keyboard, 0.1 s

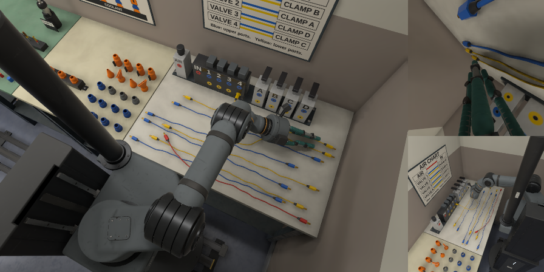R 367 935 398, 91 40 -10, -39 92 4, 27. Base. Camera 979, -4 91 41, 100 5 0

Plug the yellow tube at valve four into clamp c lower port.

> d4
